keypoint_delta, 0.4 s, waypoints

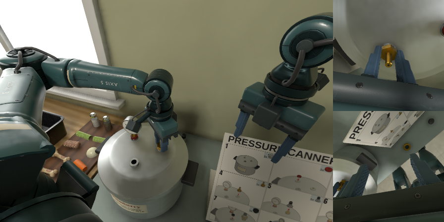R 196 260 220, 0 100 0, 60 0 -80, 75. L -16 380 318, 0 100 1, -49 0 87, 25. Base. Head 35 38. Camera 1417, 0 61 79, 100 0 0

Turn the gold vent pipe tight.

R500500500 L500500501535500494465500502 B500500500
